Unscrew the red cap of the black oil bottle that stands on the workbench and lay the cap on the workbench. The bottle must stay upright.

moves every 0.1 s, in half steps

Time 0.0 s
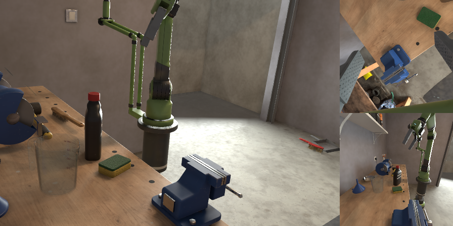C518 R484527498468588464481531593104

hold
R494504501493512495500
R485512504479530487500
R473520509461554477500
R462528513446574465500
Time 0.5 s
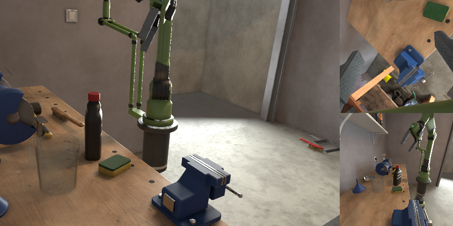C518 R481529499467584457506547588104

R458530515439588456500
R456532516438594448500
R457532517439596444500
R457530517441594442500
R459530517443592440500
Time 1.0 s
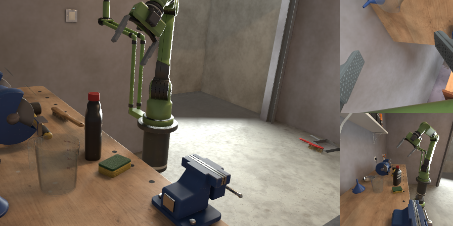C518 R471537502464574444579557524104

R459530519446592436500
R459530519446594434500
R461530519450594433500
R463530519450594433500
R463530519450592433500
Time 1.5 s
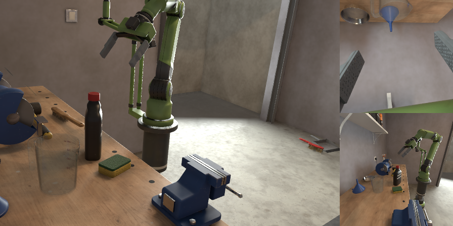C518 R461544507459571443582501442104

R463530519448592433500
R463528519448594433500
R465528518452594431500
R469528518455594430500
R469530518457594430500
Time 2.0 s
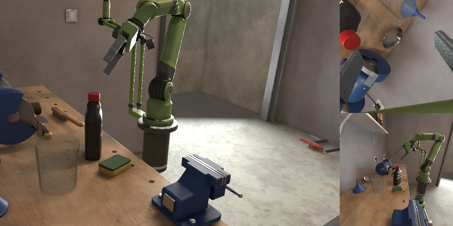C518 R453551511457574447505444417104

R471530518458596432500
R471530518462598433500
R473528521464600433500
R473528521468602433500
R473530521470604436500
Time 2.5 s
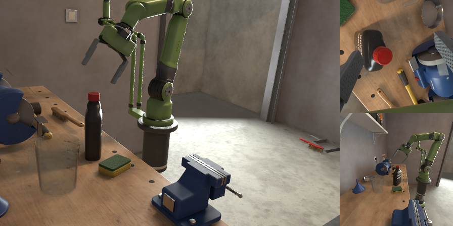C518 R446558516462583459420448469104

R473530521475604440500
R475530521477608443500
R477528519483600447500
R480524518488588456500
R484518514492568467500
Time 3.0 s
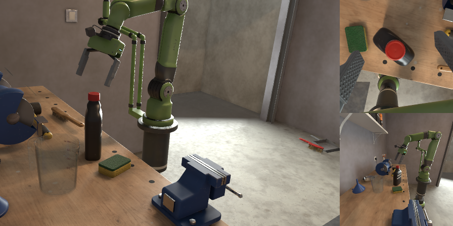C518 R441565520473592473413488547104

R491512511495550477500
R495508507498530488500
hold
hold
R500500500500500500500
hold
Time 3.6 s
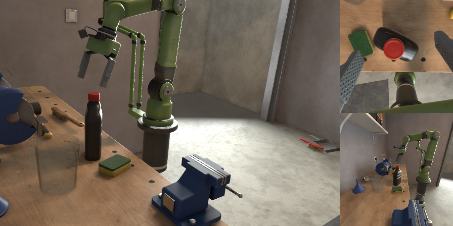C518 R440566521476594476422496563104

R500502498502502498500
R504510499507506491500
R508522499514510482500
R510534501519512476500
R510542501521514475478
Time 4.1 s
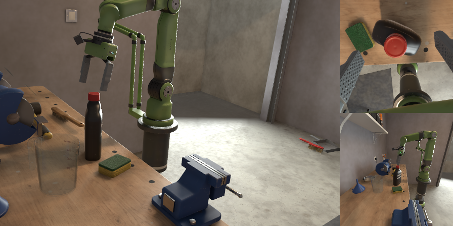C518 R441571521486598487426498568104

R510546501521514475500
R508550501521514475500
R504546501514508482500
R502540500507504491460
R500524500502502496460
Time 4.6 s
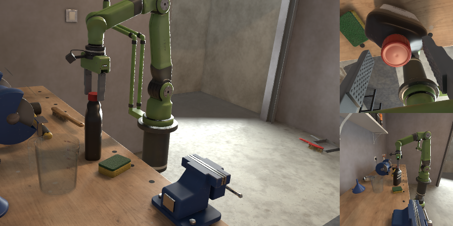C518 R443581521500600500432500573063

R500512500502502498460
R500504500500500500460
R500502500500500500460
hold
R500502500500500500500
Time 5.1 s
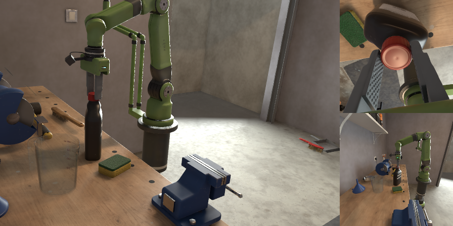C518 R442582521500600500432500573038

hold
R500506500
R500514500
R500518500500498500500
R500522500500494500500
R500524500500484500500
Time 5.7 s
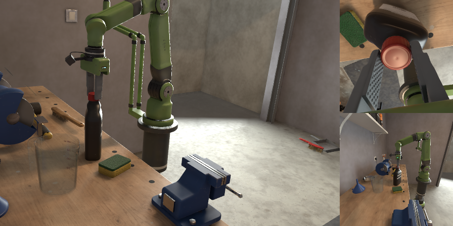C518 R442582521500600500432500573038

R500524500500470500500
R502524500500448500500
R502522500500426500500
R502520502502422500500
R502514502502434500500
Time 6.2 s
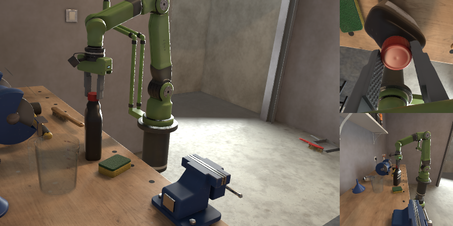C518 R442582521500600500408500539038

R504514502502458500500
R502512502502480500500
hold
R502514502
hold
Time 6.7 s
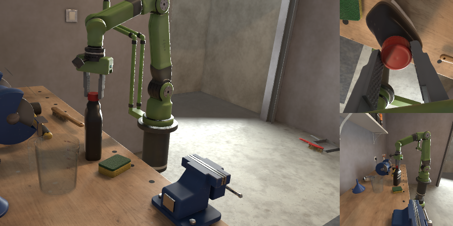C518 R442582521500600500402500522038

hold
R502514502502456500500
R502514502502412500500
R502514502502384500500
R502514502502382500500
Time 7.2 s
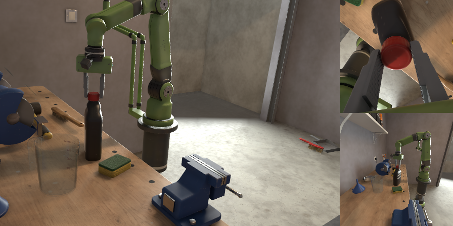C518 R442582521500600499403500478038

R502512502502382500500
R502512502502380500500
R502510502502378500500
R502510502502378500500
R502510502502380500500
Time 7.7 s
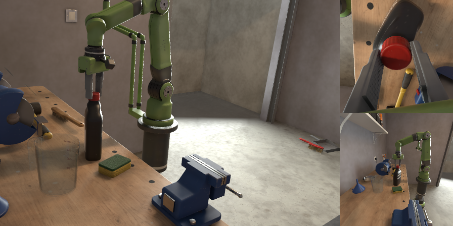C518 R442582521500600499463499407038

R502510502502382500500
R502510502502380500500
R502510502502380500500
R502510502502380500500
R502510502502380500500
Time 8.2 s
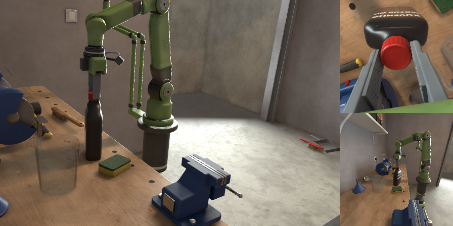C518 R442582521500600500556500417038

R500510502502380500500
R500510502500380500500
R500510502500382500500
R502510502500382500500
R502510502500380500500
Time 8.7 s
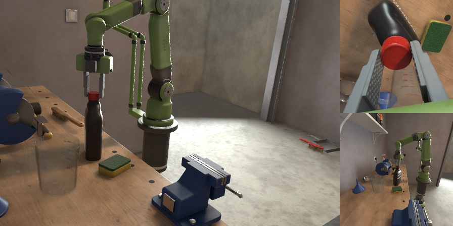C518 R442581521500600500600500498038

R502510502500380500500
R502510502500380500500
R502510502500380500500
R500510502500378500500
R500508502500384500500
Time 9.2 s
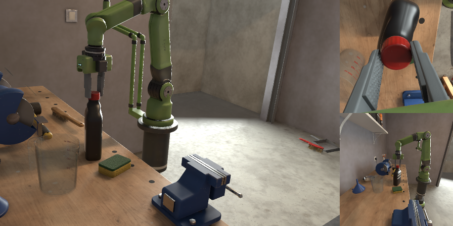C518 R442581521500600500558500582038

R502494502500408500500
R502474502502438500500
R500448502500466500500
R500434500
R500450500
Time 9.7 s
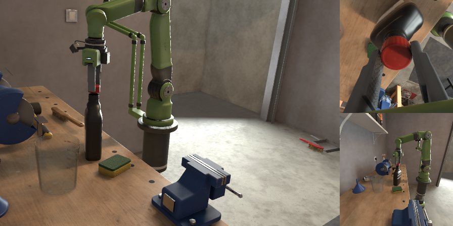C518 R442574521500600500513500599038

hold
hold
hold
hold
R515500478500504500500
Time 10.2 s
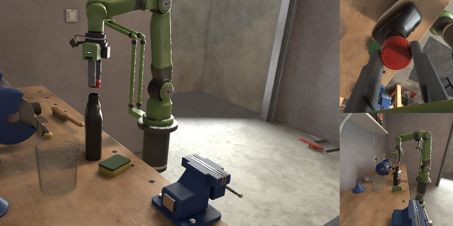C518 R442571521500600500513500599038

R530502452500510500500
R549508422500514500500
R556514408500518500500
R562526399500520500500
R561534401498520500500
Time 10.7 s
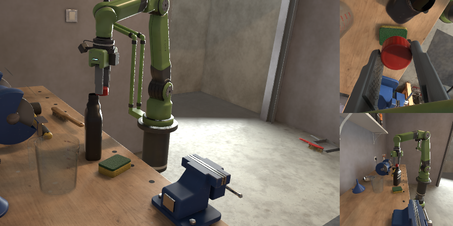C518 R453573504500600501525499597038

R559548403498520500500
R556558408498522498500
R552572414498522498500
R549582422498522500500
R541592431498520500500
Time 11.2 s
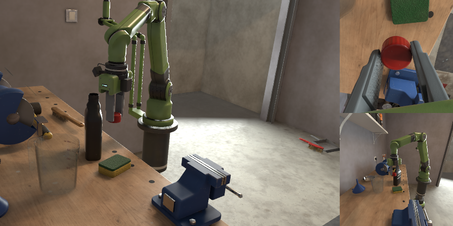C518 R467588483500600501541499591038

R536600438498520500500
R529606449498520500500
R526612457498520500500
R520614468498514500500
R515614476498510500500
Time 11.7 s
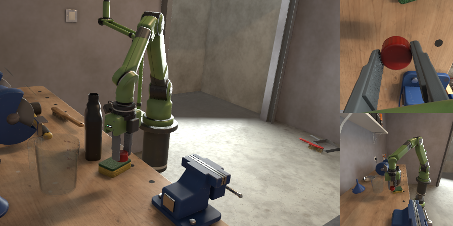C518 R474613472500600500555500584038

R508604485
R503586490
R502560496
R502540498
R500524500
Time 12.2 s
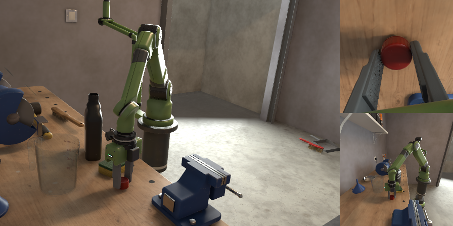C518 R475632469500600500557500582038

R500514500
hold
hold
R500504500500500500512
R500502500500500500520
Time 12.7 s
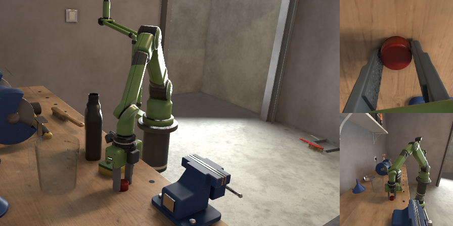C518 R475634469500600500557500582044

hold
hold
hold
R500494500500500500505
R500472500498500500500
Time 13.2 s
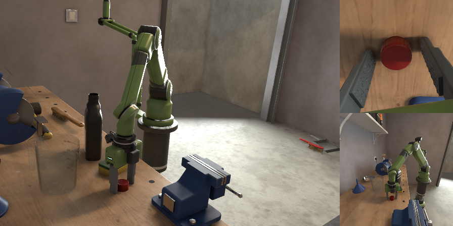C518 R475633469500600500557500582063

R500446502494500501526
R499420504485500504500
R501408506477500505534
R502402512471500506500
R503406521469500506500
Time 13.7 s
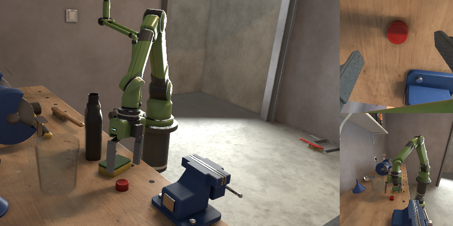C518 R476613471497599484557515581104

R505420527473500507500
R505440525477500505500
R504468517
hold
R500498502
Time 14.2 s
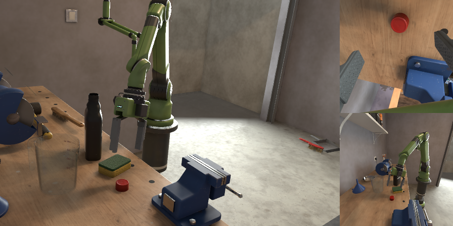C518 R476603475494596471556527578104

R500500500
hold
hold
hold
hold
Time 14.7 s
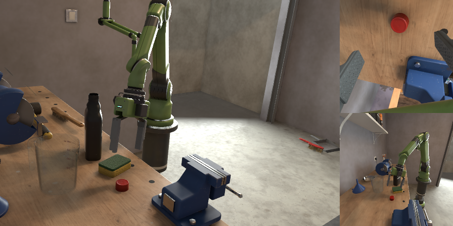C518 R476603475494596471556527578104

hold
hold
hold
hold
hold
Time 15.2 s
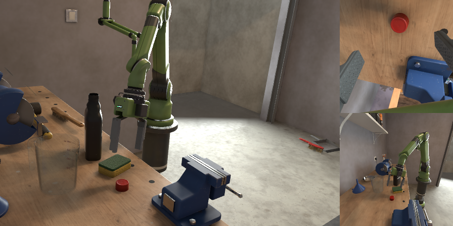C518 R476603475494596471556527578104

done
